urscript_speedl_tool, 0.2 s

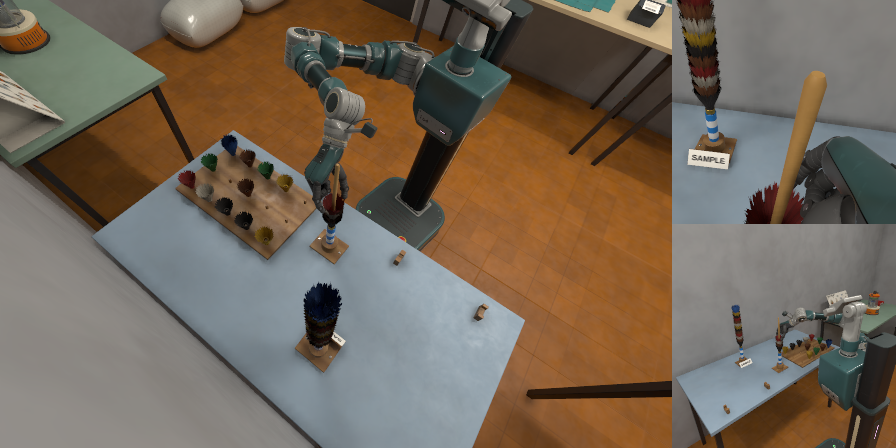R 34 651 435, 29 89 -35, -78 1 -62, 35, tips 15 12 124, 15 80 125, 6 43 69, -10 41 62, -22 39 56. Base. Camera 898, 6 87 49, 100 -6 0

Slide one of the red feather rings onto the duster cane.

speedl(in_tool([0.000, 0.000, 0.000, 0.00, 0.00, 0.00]), a=5)
rq_move(143)
set_thumb([0.000, -0.024, 0.000])
set_index([0.000, 0.029, 0.000])
set_middle([0.000, 0.000, 0.000])
set_ring([0.000, -0.001, 0.005])
set_little([0.000, 0.000, 0.000])
set_base([0.000, 0.000, 0.00])
